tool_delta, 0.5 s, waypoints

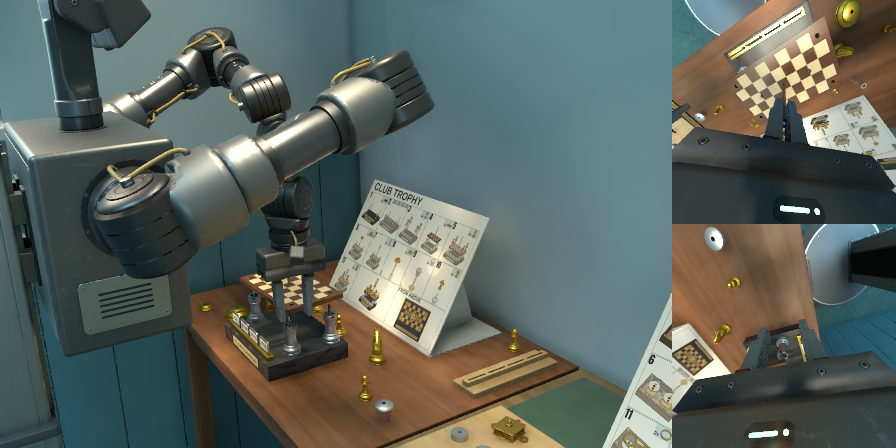R -96 503 1112, 0 100 0, -90 0 -43, 40. L -121 437 1319, 1 100 1, 17 -1 98, 5. Base. Camera 674, -1 30 95, 100 4 0

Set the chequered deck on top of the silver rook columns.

R499500500 L500496500501500498495 B500500500
